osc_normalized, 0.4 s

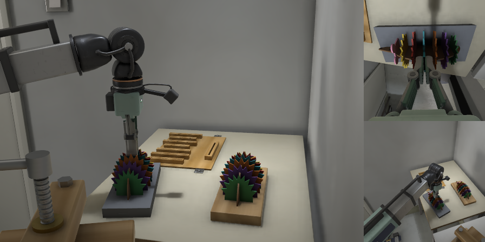R 374 -555 104, 1 2 -100, -97 -24 -1, 2. Base. Camera -369 -871 401, 93 25 -28, 25 -97 -3

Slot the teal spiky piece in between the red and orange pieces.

[0.000, 0.000, -0.006, 0.000, 0.000, 0.000, 0.64, 0.000, 0.000, 0.000]
